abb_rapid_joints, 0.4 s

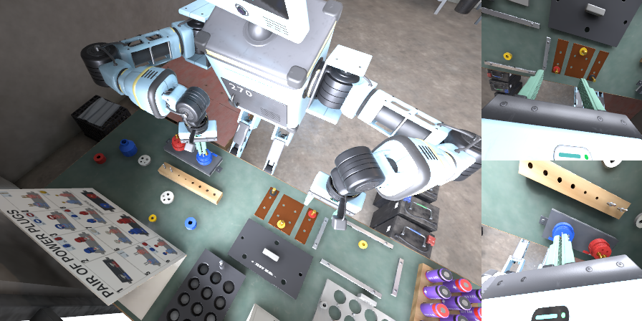R joints 120 25 -91 123 94 -88 61, 361 -54 111, 0 0 -100, 60 -80 0, 3. L joints 125 78 -84 126 -79 100 -130, 377 360 174, -1 -1 -100, 1 -100 1, 68. Torso joints 418. Base. Camera 686 270 754, -47 -25 -85, -51 86 3
T_ROB_R: MoveAbsJ [120.1,24.5,-91.0,122.6,94.1,-88.4,61.3], vmax, fine, tool0;
T_ROB_R: g_MoveTo 3.1;
T_ROB_L: MoveAbsJ [124.5,77.6,-84.2,125.6,-79.0,100.4,-130.4], vmax, fine, tool0;
T_ROB_L: g_MoveTo 67.9;
Set_torso [418.1];
Set_base [0.0,0.0,0.0];

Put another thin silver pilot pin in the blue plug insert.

T_ROB_R: MoveAbsJ [119.5,24.5,-91.5,122.7,93.2,-88.0,61.3], vmax, fine, tool0;
T_ROB_R: g_MoveTo 0.1;
Set_base [-0.2,0.0,0.0];
